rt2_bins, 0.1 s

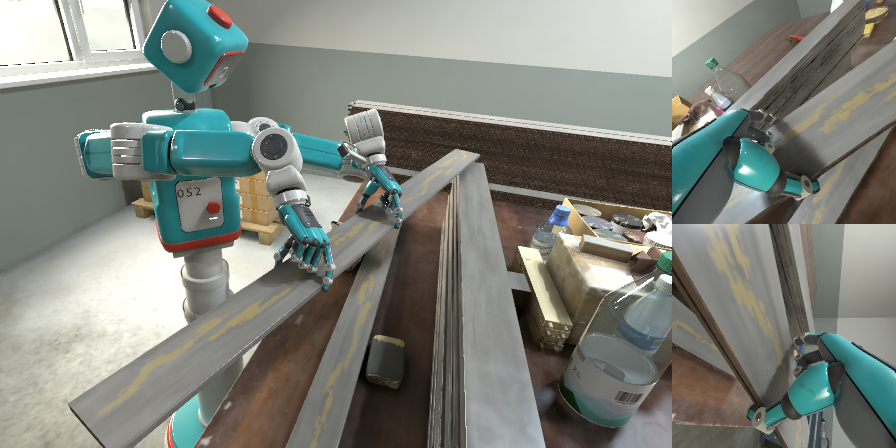R 474 61 246, 22 -38 -90, 89 46 3, 45, tips 9 -6 79, 11 69 80, 4 30 43, -7 27 39, -14 27 35. L 379 242 248, 19 -38 -91, -89 -46 1, 42, tips 9 3 81, 10 -70 80, 5 -29 42, -7 -29 37, -15 -28 33. Camera 821 -93 534, -76 44 -48, 47 88 6

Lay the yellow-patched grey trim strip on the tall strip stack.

0 128 128 125 128 128 128 136 128 128 128 128 128 128 128 128 128 128 128 128 128 128 128 129 128 124 128 128 128 145 128 128 128 128 128 128 128 128 128 128 128 128 128 128 128
